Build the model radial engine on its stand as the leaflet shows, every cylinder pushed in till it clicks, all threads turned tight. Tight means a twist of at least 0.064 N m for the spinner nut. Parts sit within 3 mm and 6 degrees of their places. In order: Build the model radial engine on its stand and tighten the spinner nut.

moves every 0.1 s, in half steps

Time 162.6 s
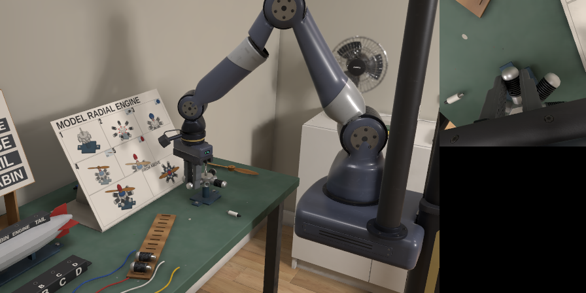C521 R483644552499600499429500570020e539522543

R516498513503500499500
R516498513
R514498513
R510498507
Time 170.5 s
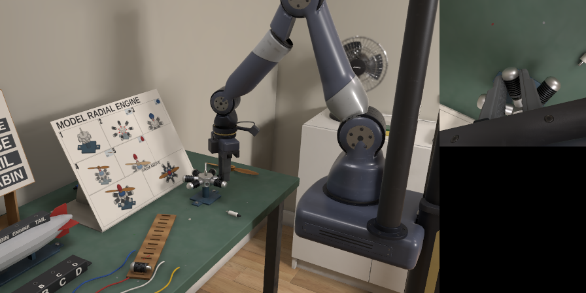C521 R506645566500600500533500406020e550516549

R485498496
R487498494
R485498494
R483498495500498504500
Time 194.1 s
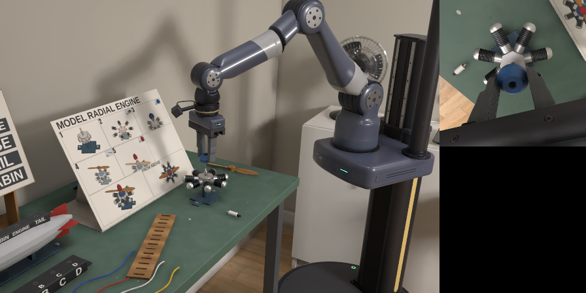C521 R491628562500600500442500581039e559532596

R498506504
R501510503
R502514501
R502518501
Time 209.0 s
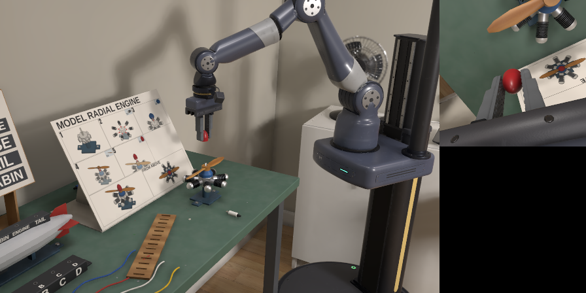C521 R490622586500600500441500419024e562525610

R508500416500404500500
R508502416499410502500
R508504416497416501500
R507510427498432499500
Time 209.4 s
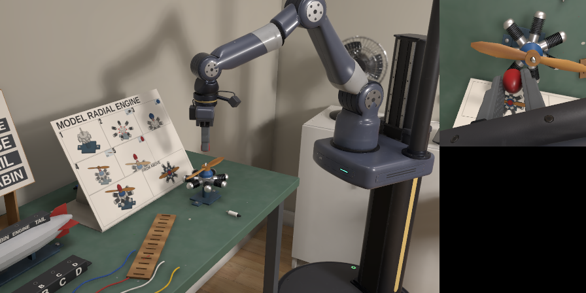C521 R491623568500600500503500400024e561528601

R506514441500448500500
R503516467499468502500
R501514487497486501500
R500508500498496499500
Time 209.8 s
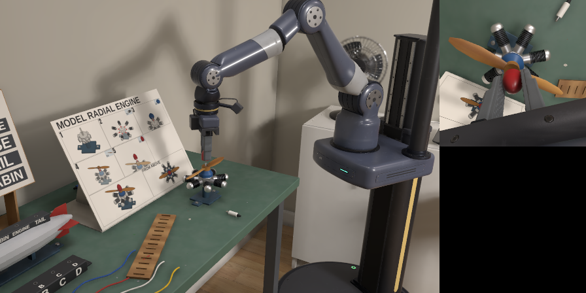C521 R491627561500600500523500403024e560531596

R501502503
hold
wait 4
R503498503
hold
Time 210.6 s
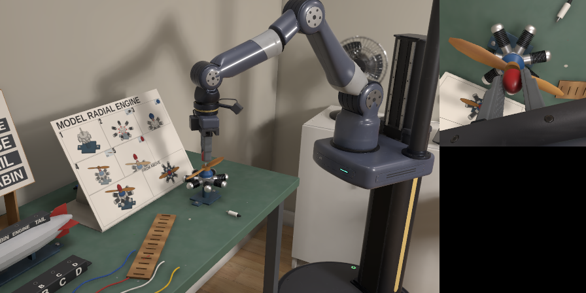C521 R491627562500600500523500403024e559531596

R501498503
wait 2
R501504503
R499508502
R499510502
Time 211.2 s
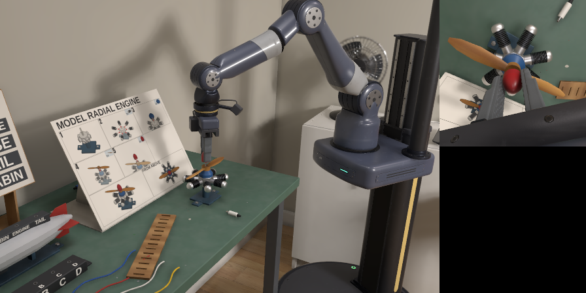C521 R491628562500600500523500403024e559532596

R501508503
R501508503
R502506501
R502506501
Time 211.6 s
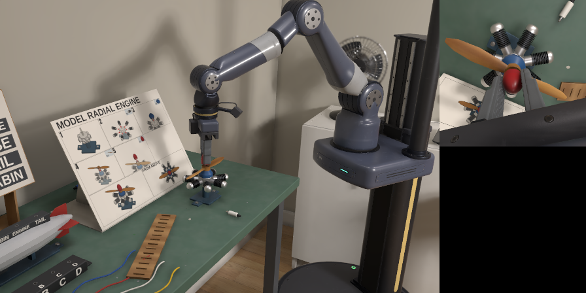C521 R491629562500600500523500403024e558533596

R501508503502508501500
R501502503500550500500
R499502502500594500500
R501502503500614500500
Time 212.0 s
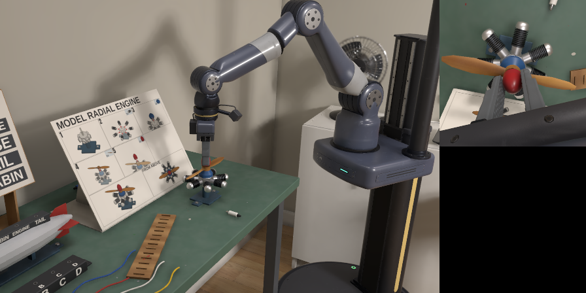C521 R491630562500600500487500401024e558533596

R501502503500620500500
R501502503500620500500
R501502503500620500500
R501502503500620500500
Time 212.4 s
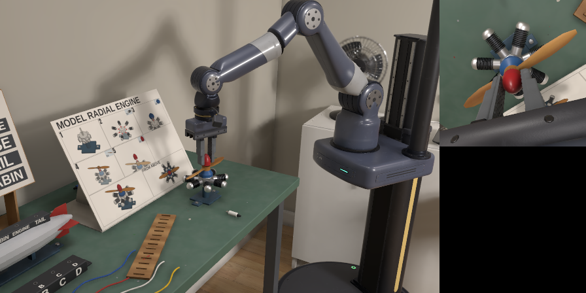C521 R491630562500600500415500447024e558533596

R500502504500620500500
R500502504500620500500
R500502504500620500500
R501502503500620500500
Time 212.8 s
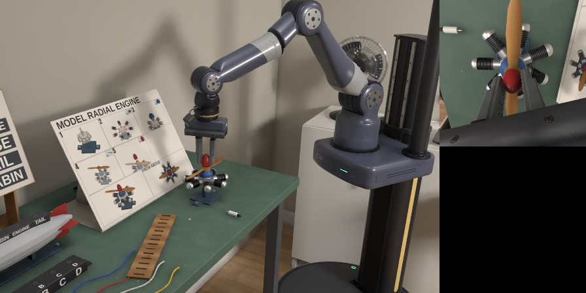C521 R491630562499600500406500534024e558533596

R501502503500620500500
R501502503500620500500
R501502503500620500500
R501502503500620500500
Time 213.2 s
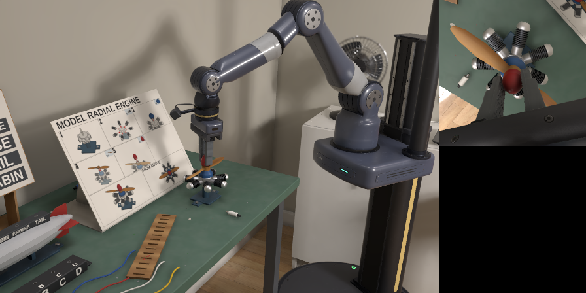C521 R491630562500600500467500594024e558533596

R501502503500620500500
R501502503500620500500
R501502503500620500500
R501502503500620500500
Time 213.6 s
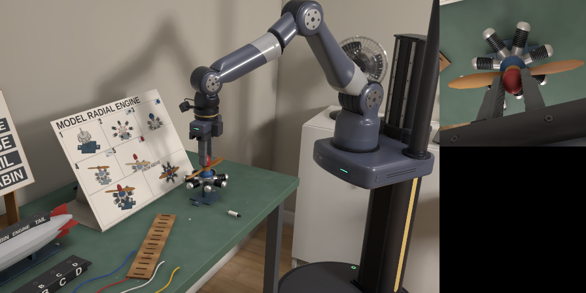C521 R491630562500600500543500590024e558533596

R501502503500622500500
R501500503500622500500
R501500503500620500500
R501500503499618502500
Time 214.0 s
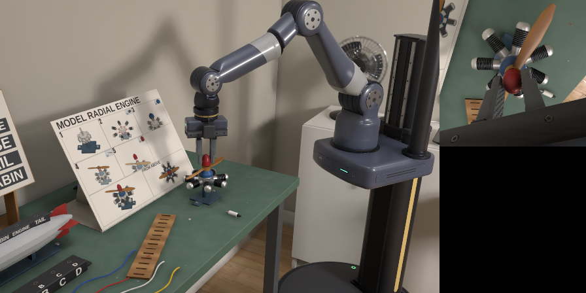C521 R491630562500600500599500511024e558533596

R501500503499618502500
R501500503500620500500
R501500503500612500500
R501500503500568500500
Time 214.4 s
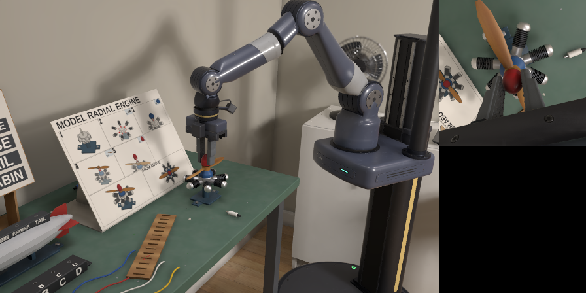C521 R491630562500600500572500431024e558533596

R501500503500524500500
hold
hold
R499500502500500500510
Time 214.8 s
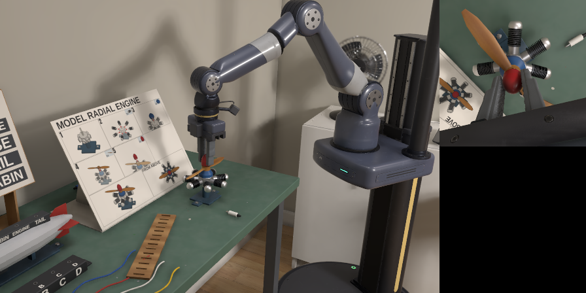C521 R491630562500600500565500424024e558533596

hold
hold
hold
R504498502500492500500
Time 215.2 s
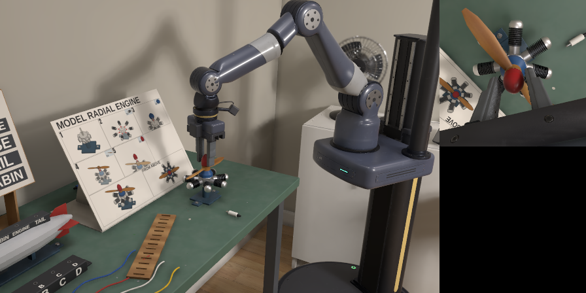C521 R491631562500600500564500424034e558533596

R504498502500450500500
R502498501500406500500
R501498503499384502500
R501498503500382500500
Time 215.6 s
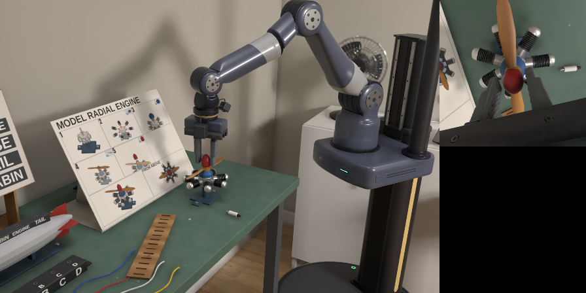C521 R491631562500600500596500473034e558533596

R501498503500382500500
R502498501500382500500
R502498501500382500500
R502498501500380500500
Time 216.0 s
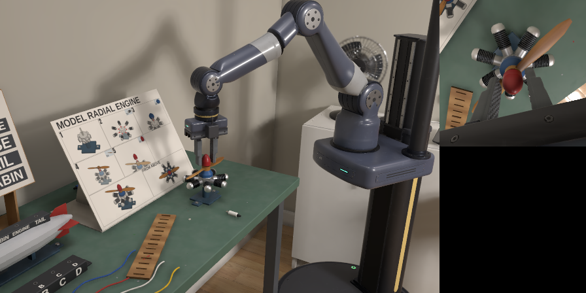C521 R491631562500600500582500557034e558533596

R501498503500380500500
R501498503500382500500
R502498501500380500500
R502498501500380500500
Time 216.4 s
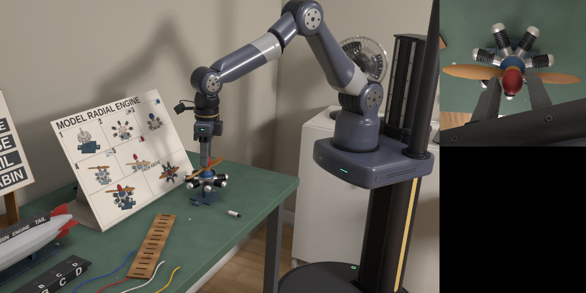C521 R491631562499600500517500599034e558533596

R501498503500380500500
R501498503500382500500
R502498501500380500500
R502498501500380500500
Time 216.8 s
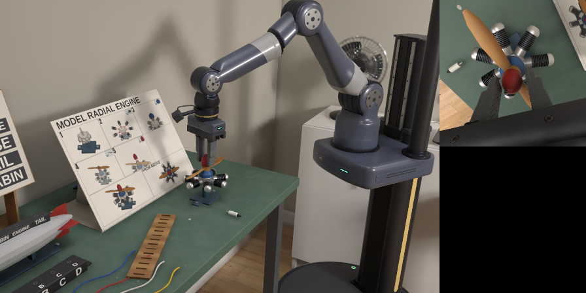C521 R491630562500600500434500575034e558533596

R501498503500380500500
R501498503500380500500
R501498503500380500500
R502498501500380500500
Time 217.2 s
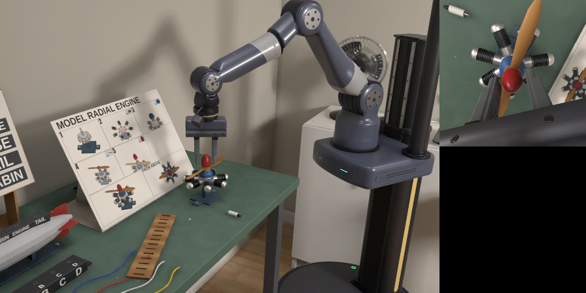C521 R491630562500600500401500484034e558533596

R502498501500380500500
R502500501500382500500
R501500503499382502500
R501498503499382502500
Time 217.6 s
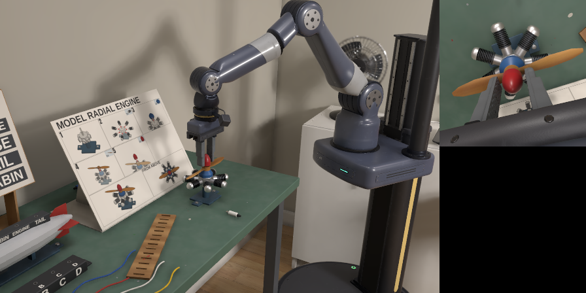C521 R491631562500600500451500413034e558533596

R501496503500380500500
R502498501500390500483
R502498501500432500500
R501498503500476500500
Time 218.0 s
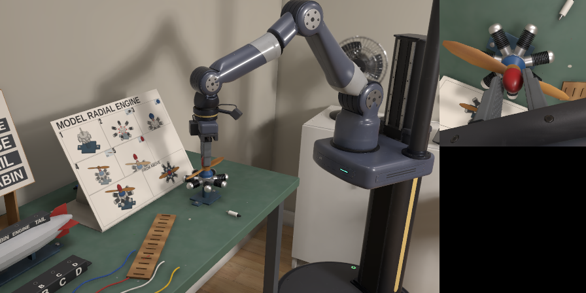C521 R491630562500600500523500403026e558533596

R501498503500496500500
R501498503499508502500
R501498503500550500500
R501498503500594500500
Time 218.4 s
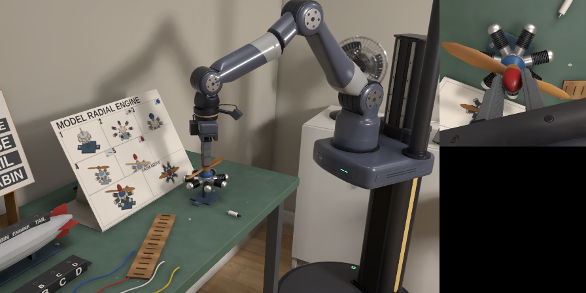C521 R491630562500600500510500400025e558533596

R501498503500616500500
R501498503500618500500
R501498503500620500500
R501498503500620500500
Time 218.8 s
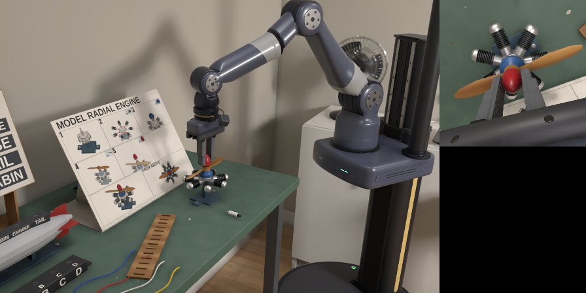C521 R491630562500600500429500430025e558533596

R501498503500618500500
R501498503500620500500
R501498503500620500500
R501498503500618500500
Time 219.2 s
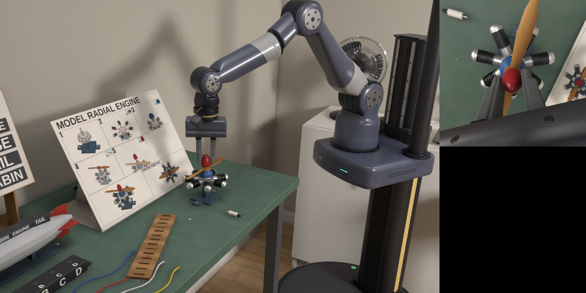C521 R491630562500600500400500500025e558533596

R501498503500620500500
R501498503500620500500
R501498503500618500500
R501498503500620500500
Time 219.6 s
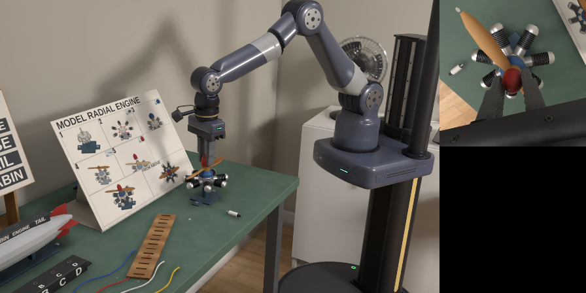C521 R491631562500600500437500578025e558533596

R499498502500620500500
R499498502500620500500
R499498502500620500500
R501498503500618500500
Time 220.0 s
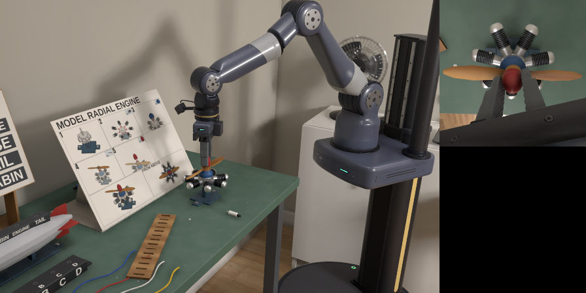C521 R491631562500600500533500594025e558533596

R501498503500620500500
R501498503500620500500
R500498504500618500500
R500498504500620500500
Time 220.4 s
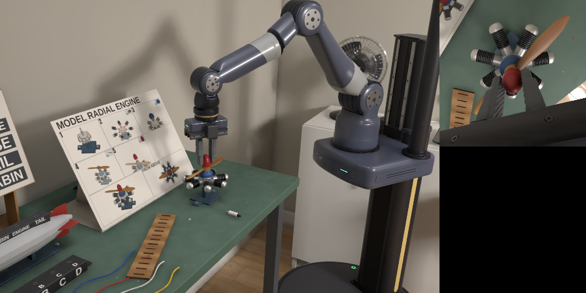C521 R491631562500600500590500543025e558533596

R500498504502620501500
R501498503502620501500
R501498503500620500500
R501498503500610500500
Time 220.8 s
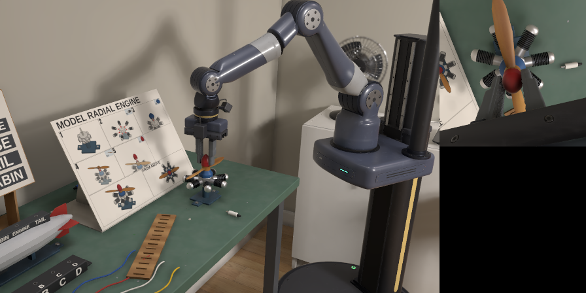C521 R491631562500600500590500457025e558533596

R501498503500570500500
hold
hold
hold
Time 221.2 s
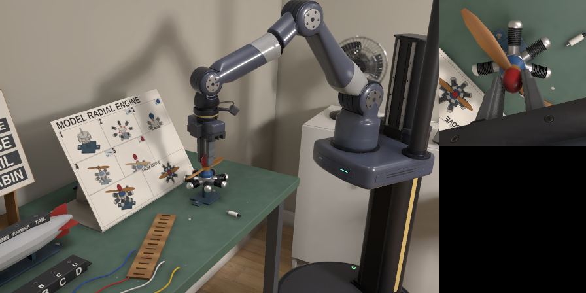C521 R491631562500600500565500424025e558533596

R501498503500500500510
R501498503500500500509
hold
hold
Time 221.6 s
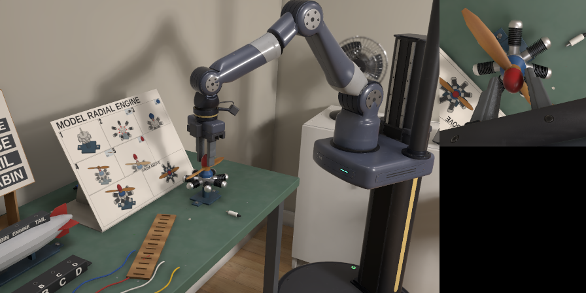C521 R491631562500600500565500424034e558533596

R501500503500474500500
R501500503500426500500
R502498501500392500500
R504498502500382500500
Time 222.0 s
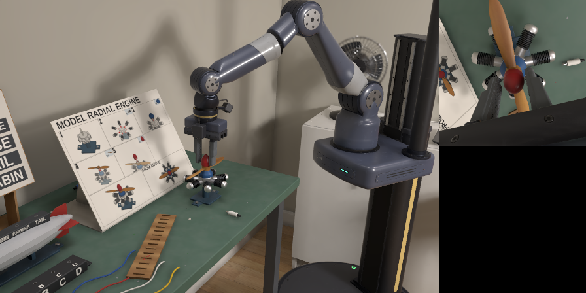C521 R491631562500600500592500461034e558533596

R502498501500380500500
R501498503500382500500
R501498503500382500500
R501498503500380500500
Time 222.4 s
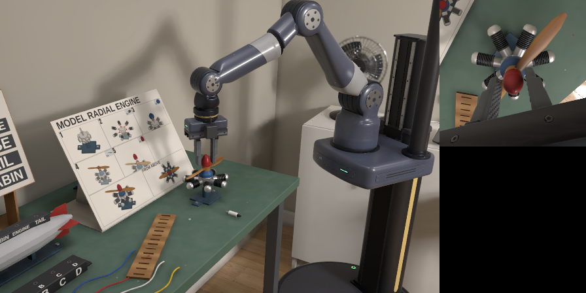C521 R491631562500600500588500548034e558533596

R502498501498380499500
R502498501498382499500
R501498503500382500500
R501498503500382500500
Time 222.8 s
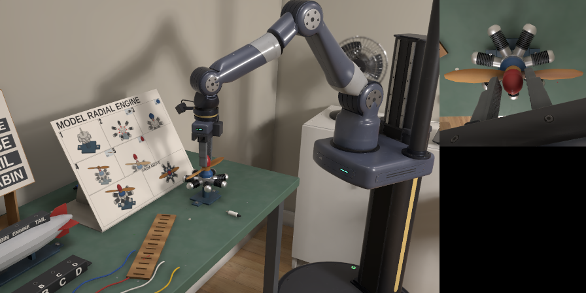C521 R491631562500600500517500598034e558533596

R502498501500380500500
R502500501500382500500
R502498501500382500500
R501498503500382500500
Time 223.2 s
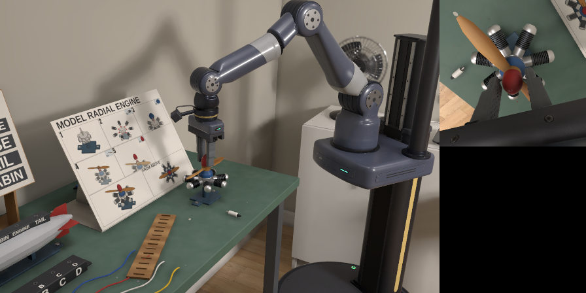C521 R491631562500600500434500575034e558533596

R501498503500382500500
R501498503500380500500
R502498501500380500500
R504498502500382500500
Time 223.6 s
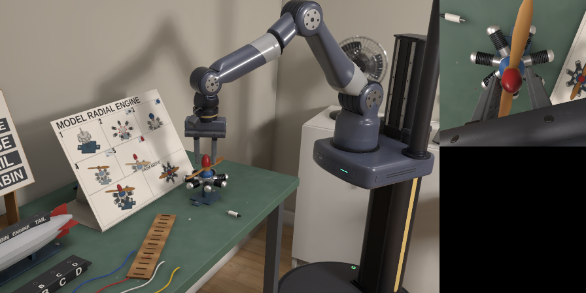C521 R491631562500600500400500495034e558533596

R504498502500380500500
R501498503499382502500
R501500503500380500500
R501498503500380500500
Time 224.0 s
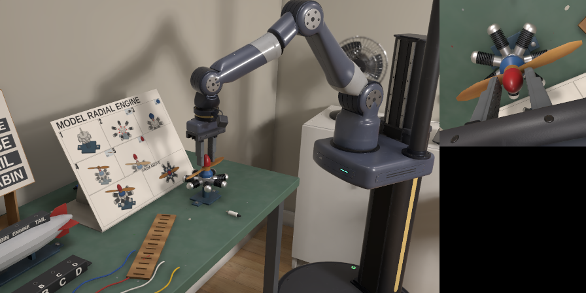C521 R491631562500600500442500419034e558533596

R502498501500382500500
R502498501500382500500
R502498501500408500483
R501498503498456499500
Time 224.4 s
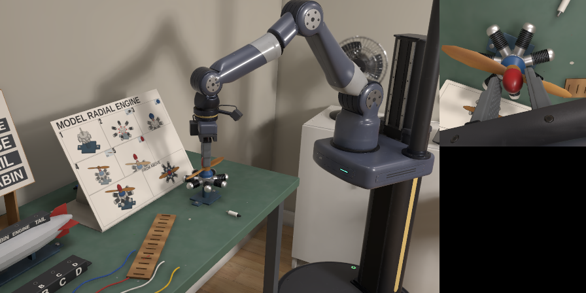C521 R491631562500600501519501402033e558533596

hold
R501500503500500500500
hold
hold
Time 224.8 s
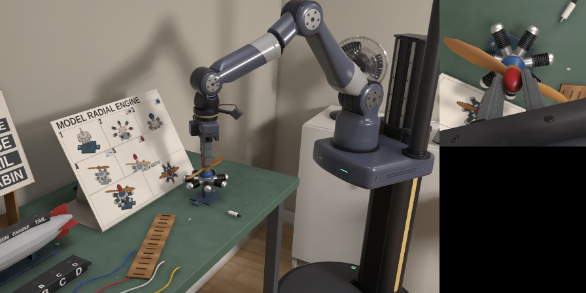C521 R491631562500600500525500403025e558533596

R501500503500526500500
R501500503500574500500
R501500503500608500500
R501500503500618500500
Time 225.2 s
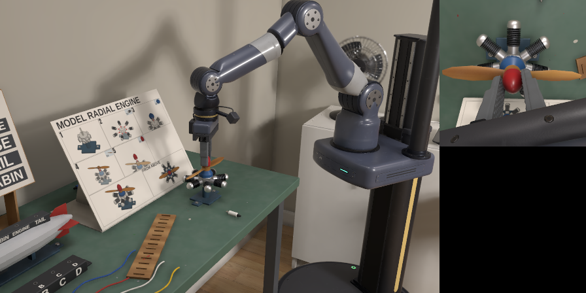C521 R491631562500600500467500406025e558533596

R501500503500618500500
R501500503500618500500
R501500503500618500500
R501500503500618500500
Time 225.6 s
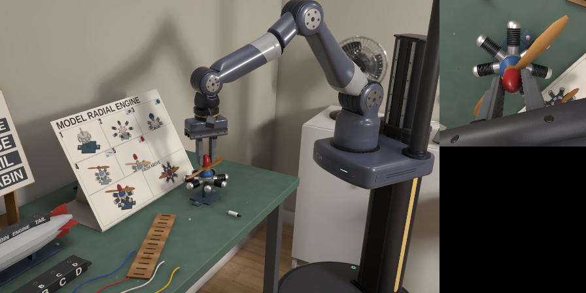C521 R491631562500600500406500467025e558533596

R501500503500618500500
R501500503500620500500
R501500503500620500500
R501500503500618500500
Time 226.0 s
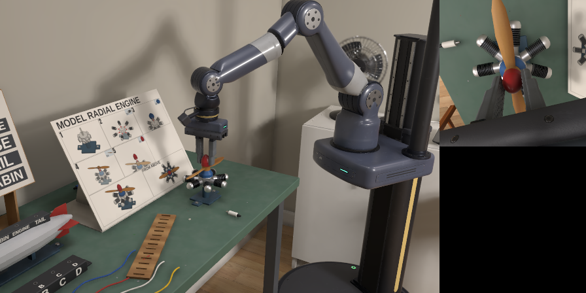C521 R491631562499600500416500554025e558533596

R501500503500618500500
R501500503500618500500
R501500503500618500500
R501500503500618500500
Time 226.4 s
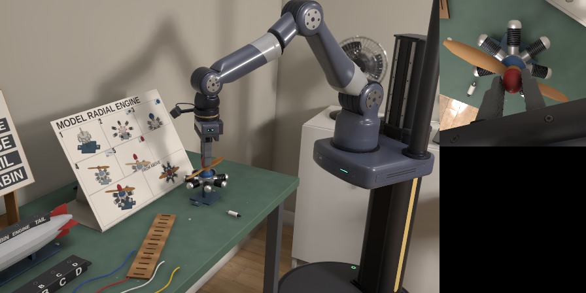C521 R491631562500600500488500599025e558533596

R501500503500620500500
R501500503500620500500
R501500503500620500500
R501500503500620500500
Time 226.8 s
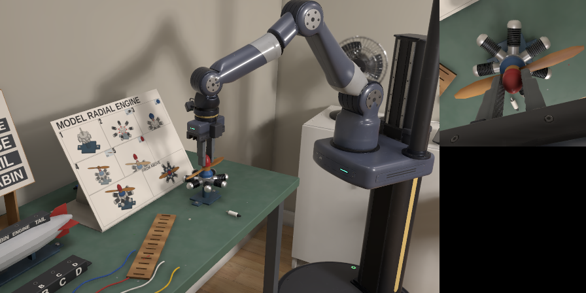C521 R491631562500600500571500571025e558533596

R501500503500620500500
R501500503500620500500
R501500503500620500500
R501500503500620500500
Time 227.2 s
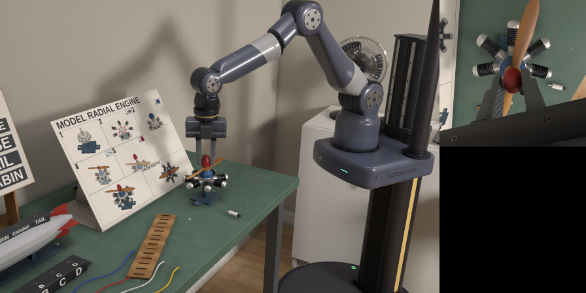C521 R491631562500600500600500500025e558533596

R501500503500620500500
R501500503500618500500
R501500503500590500500
R501500503500544500500
